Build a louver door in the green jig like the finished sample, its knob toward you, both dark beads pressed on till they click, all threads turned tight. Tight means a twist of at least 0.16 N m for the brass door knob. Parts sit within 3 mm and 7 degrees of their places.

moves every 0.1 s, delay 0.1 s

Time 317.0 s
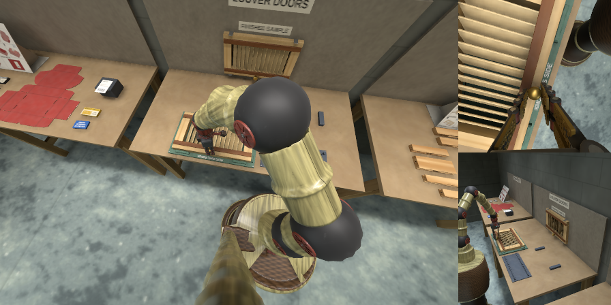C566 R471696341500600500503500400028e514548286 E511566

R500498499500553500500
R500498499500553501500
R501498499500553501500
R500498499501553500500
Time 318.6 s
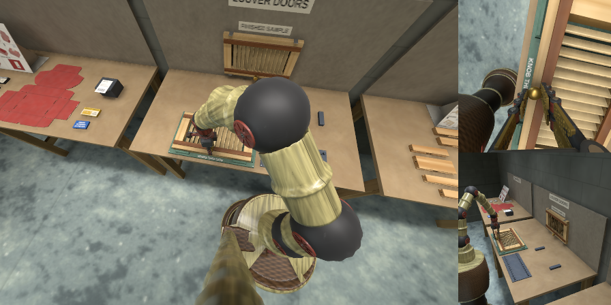C566 R471696341500600500503500600028e514548286 E511566

R501498499500531500508
R501498499500511500500
hold
hold
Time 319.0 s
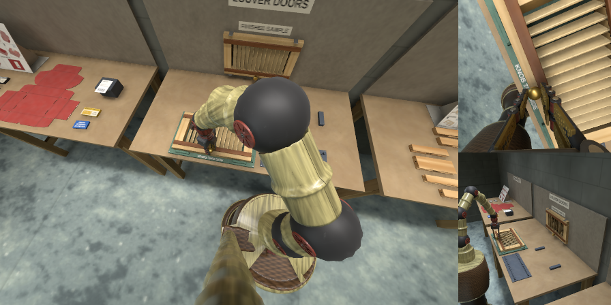C566 R471696341500600500549500587029e514548286 E511566

hold
R500498499500496500500
R500498499500478500500
R501498499500458500500
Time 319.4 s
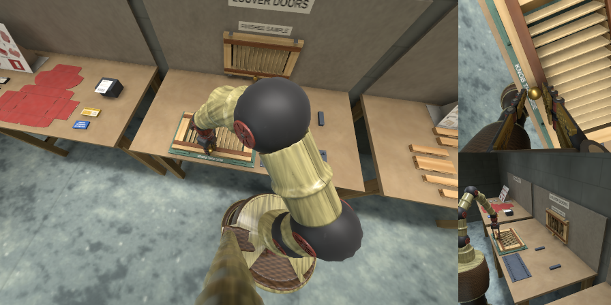C566 R471696341500600500547500588037e513548286 E511566

R501499498500449500500
R501498498501447500500
R501498499501447500500
R501498499500447500500
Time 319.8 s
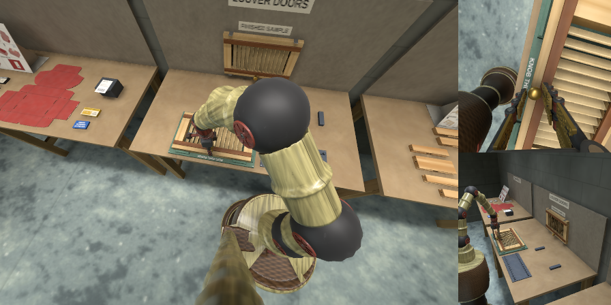C566 R471696341500600500478500598037e514548285 E511566

R501499499500447500500
R501498499500447500500
R501498499500447500500
R501498499500447500500
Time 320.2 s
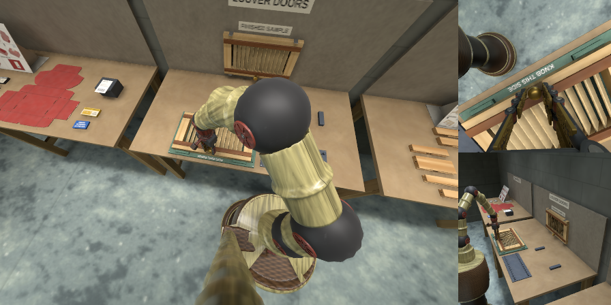C566 R471696341500600500415500552037e514548286 E511566

R501498499500447500500
R501498499500447500500
R501498499501447500500
R501499499501447500500
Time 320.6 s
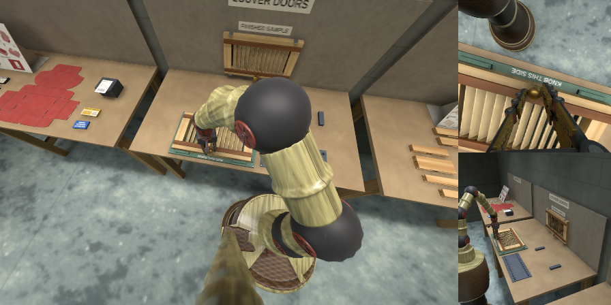C566 R471696341500600500403500475037e514548286 E511566

R501499498500447499500
R500498499500447499500
R500498499500447500500
R501498499500447500500
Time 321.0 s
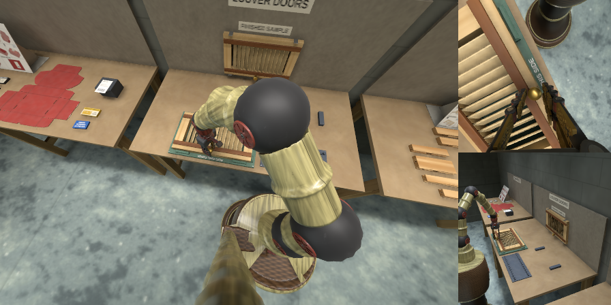C566 R471696341500600500451500413037e513548286 E511566

R501498499501448500500
R501498499501448500500
R501499498500447500500
R501498499500447500500
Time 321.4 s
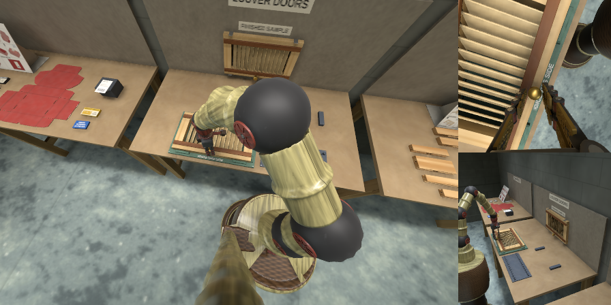C566 R471696341500600501528500404037e514548286 E511566

R501498499500447500500
R501498499500447500500
R501498499500447500500
R500498499500451500500
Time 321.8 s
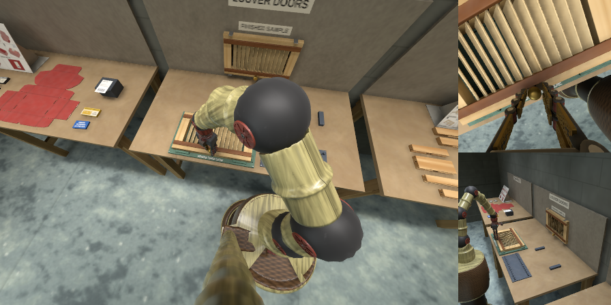C566 R471696341500600500588500453037e514548286 E511566

R500499498501469500500
hold
hold
R501498499500500500463
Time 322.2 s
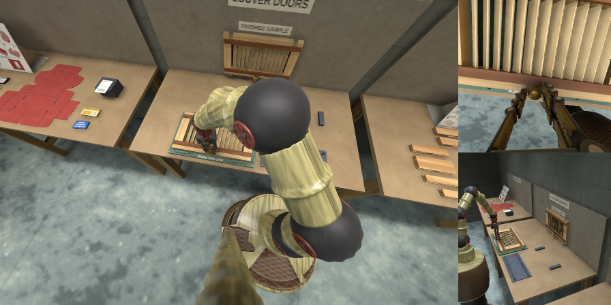C566 R471696341500600501600500499037e513548285 E511566

hold
hold
R501498499
hold
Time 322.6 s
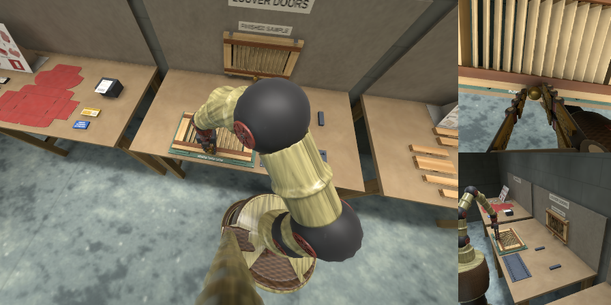C566 R471696341500600500600500499033e513548286 E511566

hold
hold
hold
hold
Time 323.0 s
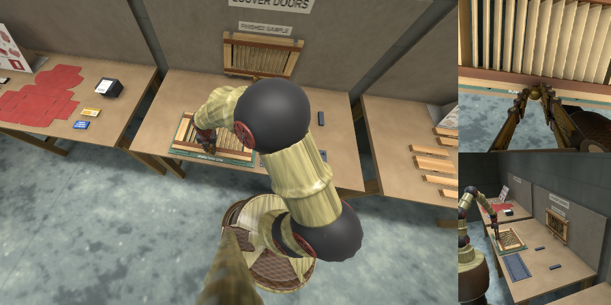C566 R471696341500600500600500499029e514548286 E511566

hold
R501498499500522500500
R501498499500545501500
R501498499500553501500
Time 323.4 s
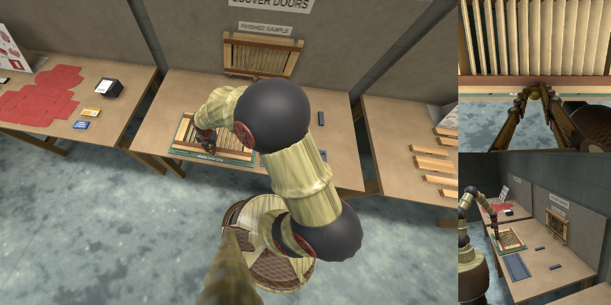C566 R471696341500600500597500477028e514548286 E511566

R501498499500553501500
R501498499500553501500
R501498499500553501500
R501498499500553501500
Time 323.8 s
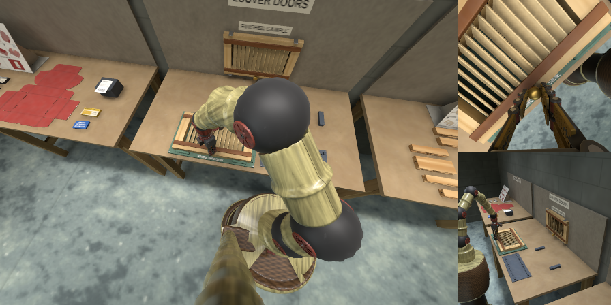C566 R471696341500600500551500414028e514548286 E511566

R501498499500553501500
R501498499500553500500
R501498499500553500500
R501497499501553501500
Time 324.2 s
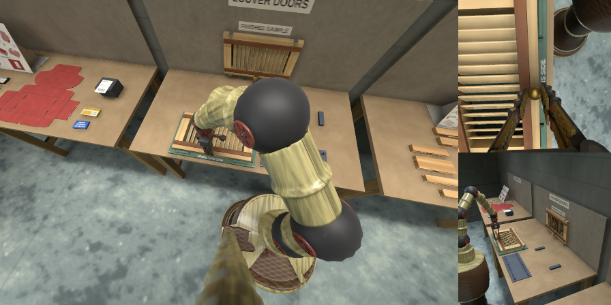C566 R471696341500600500473500404028e513548286 E511566

R501497499500553500500
R500497499500553500500
R500497499500553500500
R500497499501553500500
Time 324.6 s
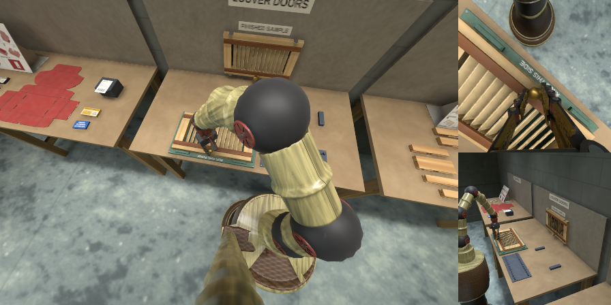C566 R471696341500600500412500452028e513548286 E511566

R501497499501553500500
R501497499500553501500
R501497499500553501500
R501497499500553500500
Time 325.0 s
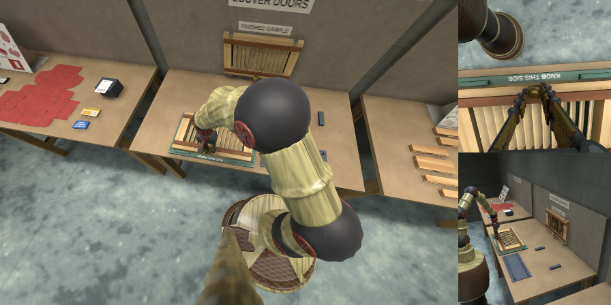C566 R471696341500600500405500530028e514548286 E511566

R501497499501553500500
R501497499501553500500
R501497499501553501500
R501497499500553501500
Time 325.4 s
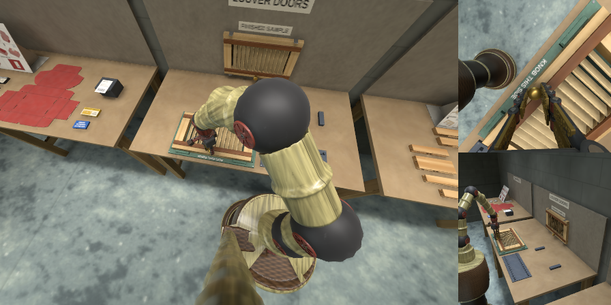C566 R471696341500600500455500589028e514548286 E511566

R501497499500553500500
R500497499501553500500
R500497499501549500510
R501497499500531500508
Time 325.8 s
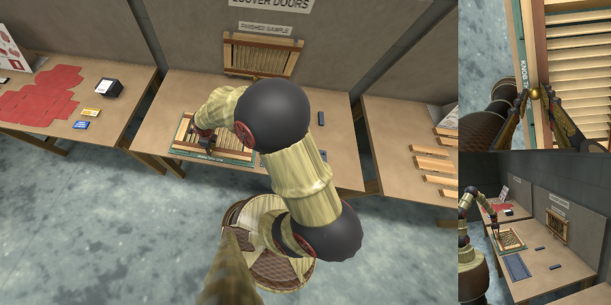C566 R471696341500600500532500595028e514548286 E511566

R501497499500511500500
hold
hold
hold
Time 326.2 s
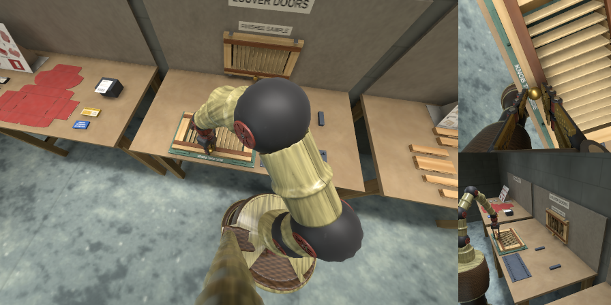C566 R471696341500600500549500587034e514548286 E511566

R501499498500496500500
R501499499500478500500
R501498499500458500500
R501498499501449500500
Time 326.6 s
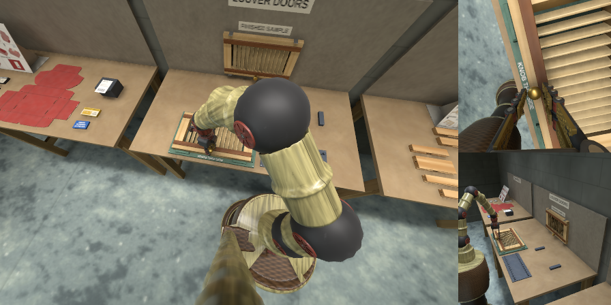C566 R471696341500600500528500596036e514548286 E511566

R501498498501447500500
R501499498500447500500
R501498499500447500500
R501498499500447500500
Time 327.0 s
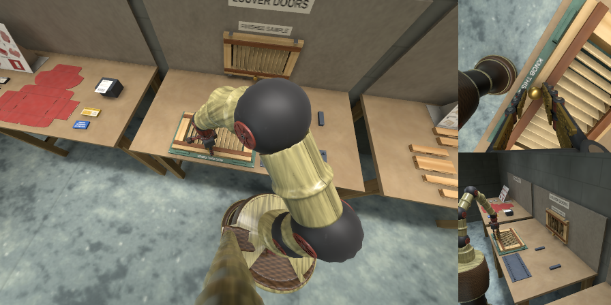C566 R471696341500600500451500587036e514548286 E511566

R501498499500447500500
R501499499500447500500
R501498499500447500500
R501498499500447499500
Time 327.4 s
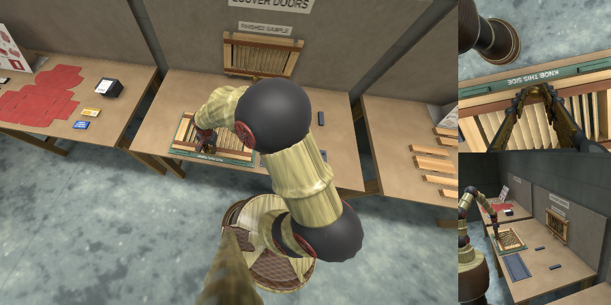C566 R471696341500600500403500525036e514548286 E511566

R500498499501447500500
R500499499500447500500
R501498498500447500500
R501498499500447500500
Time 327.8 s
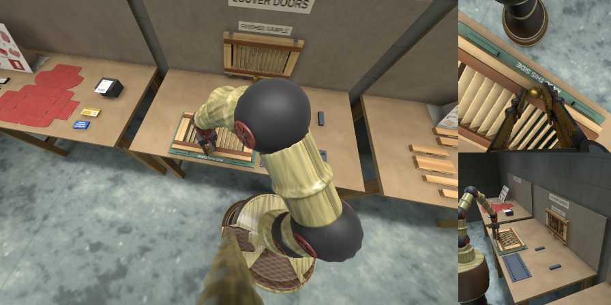C566 R471696341500600500415500447036e514548286 E511566

R501498499501447500500
R501498499501447500500
R501498498500447500500
R501499499500447500500
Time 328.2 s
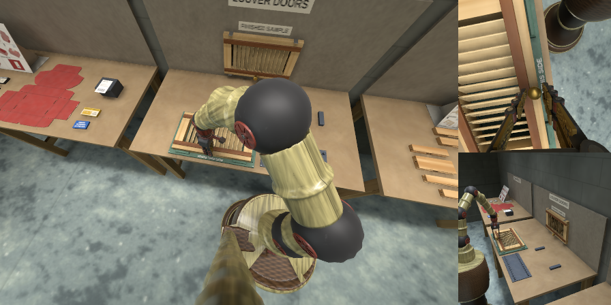C566 R471696341500600500479500402036e514548285 E511566

R501499499501448500500
R501498499501448500500
R501498499500447499500
R500498499500447499500
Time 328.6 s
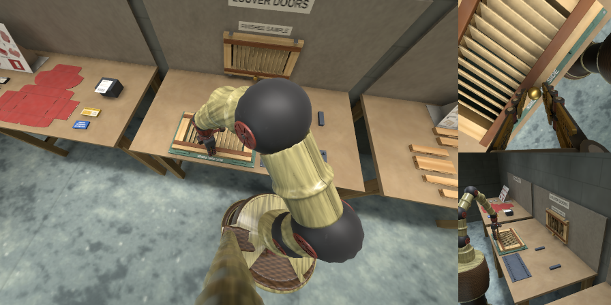C566 R471696341500600500555500416036e514548285 E511566

R500498499500447500500
R501498499500447500500
R501498498500451500500
R501498498500469500500
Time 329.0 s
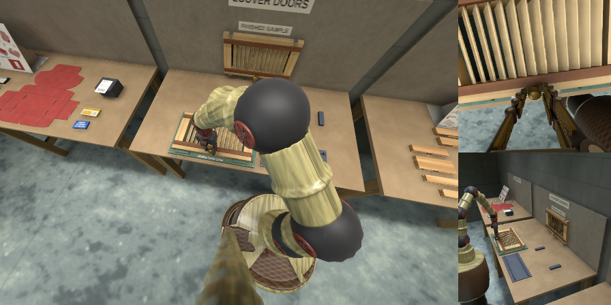C566 R471696341501600500598499481036e514548286 E511566

hold
hold
R501499499501500501463
hold
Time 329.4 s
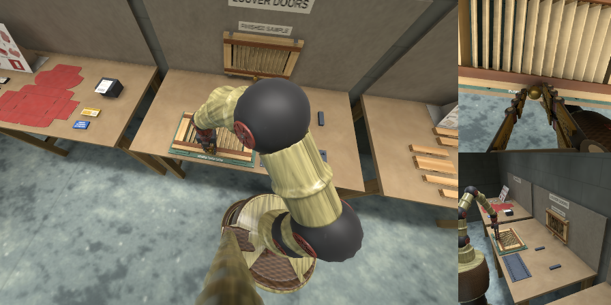C566 R471696341500600500600500499036e514548286 E511566

R501498499500500500500
hold
hold
hold
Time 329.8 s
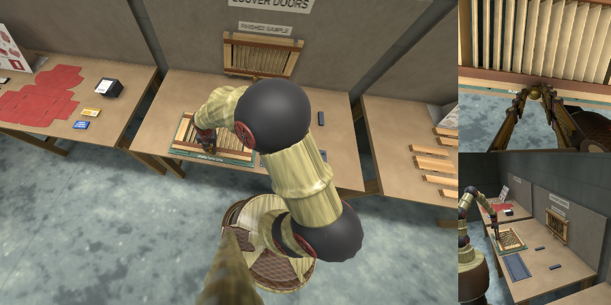C566 R471696341500600500600500499031e514548286 E511566

hold
hold
hold
hold
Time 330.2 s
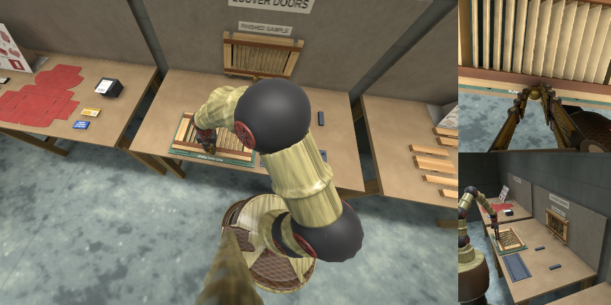C566 R471696341500600500600500499029e514548286 E511566

hold
hold
R501498498500522500500
R501498498500545500500
R501498498500553500500
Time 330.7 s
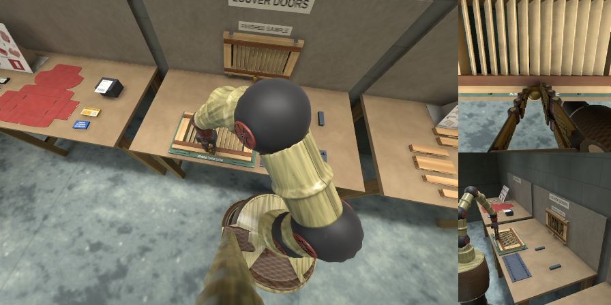C566 R471696341500600500597500477028e514548285 E511566

R501498498500553501500
R501498498500553501500
R500498499500553500500
R500498499500553500500
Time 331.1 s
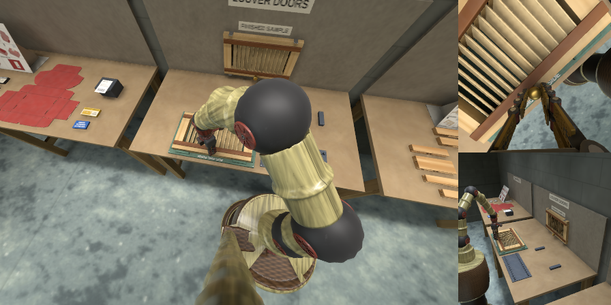C566 R471696341500600500551500414028e514548285 E511566

R500498499500553501500
R501498499500553501500
R501498499500553501500
R500498499500553501500
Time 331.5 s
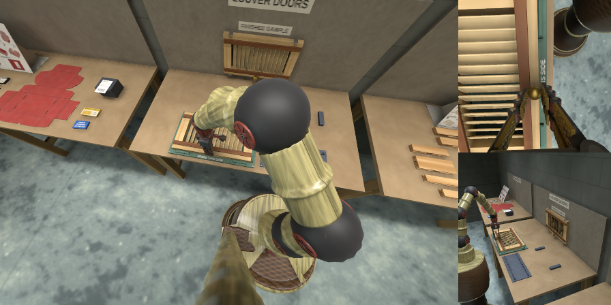C566 R471696341500600500474500404028e514548286 E511566

R500498499500553501500
R500498499500553500500
R500498499500553500500
R501498499501553501500
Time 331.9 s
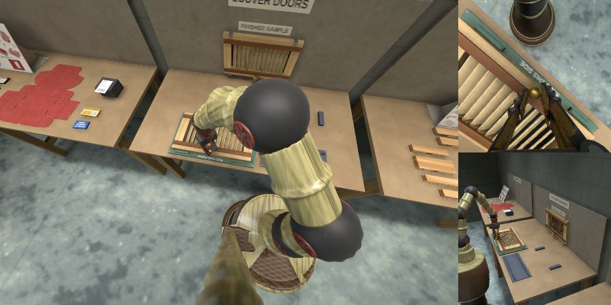C566 R471696341501600500412500452028e513548286 E511566

R501498499501553501500
R501498499500553500500
R501498499500553501500
R501498499500553501500
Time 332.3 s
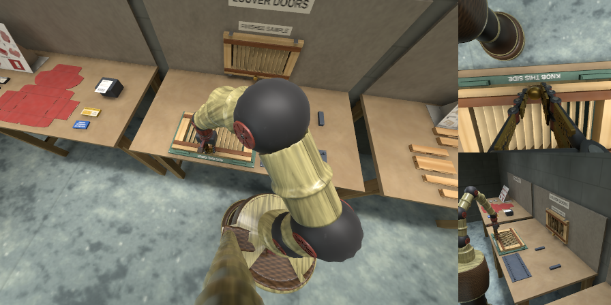C566 R471696341500600500404500530028e514548286 E511566

R501498499500553500500
R501498499500553500500
R501498499501553500500
R501498499501553500500
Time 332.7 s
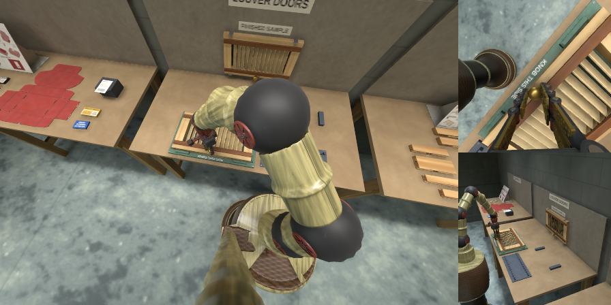C566 R471696341500600500455500589028e514548286 E511566

R501497499500553501500
R501497499500553501500
R501498499501550500510
R501498499501531500508
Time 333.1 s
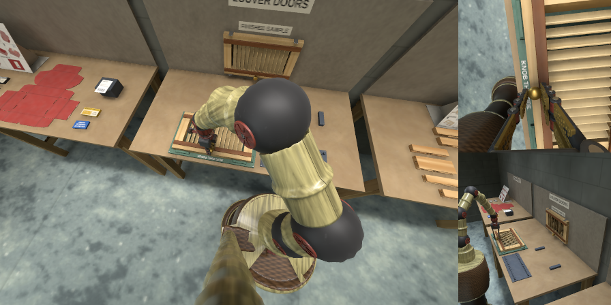C566 R471696341500600500532500595028e514548286 E511566

R501497499500511500500
hold
hold
hold
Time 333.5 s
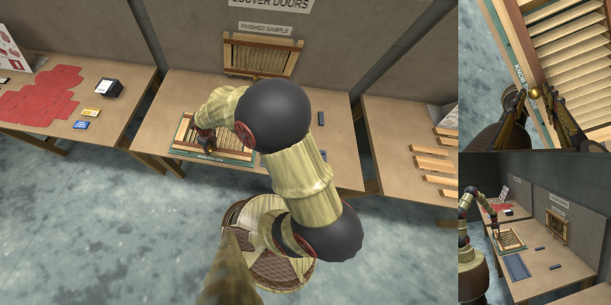C566 R471696341500600500549500587037e514548286 E511566

R501499499500496500500
R501499499500477500500
R501498499501458500500
R501498498501449500500
